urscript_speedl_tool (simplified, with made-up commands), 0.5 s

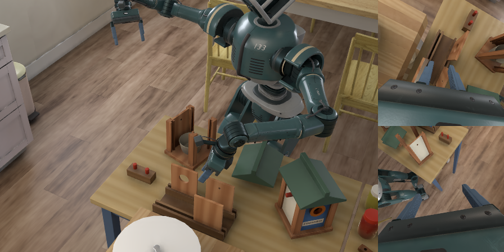R -231 989 1728, 19 81 -56, -95 0 -32, 100. L 64 1095 1068, -41 91 11, 25 0 97, 36. Base. Camera 1304, 1 64 77, 100 -1 0

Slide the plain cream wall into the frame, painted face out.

right: speedl(in_tool([0.000, 0.000, 0.000, 0.00, 0.00, 0.00]), a=5)
right: rq_move(23)
left: speedl(in_tool([-0.061, -0.112, -0.011, -0.18, -0.03, 0.34]), a=5)
left: rq_move(171)
set_base([0.000, 0.000, 0.000])
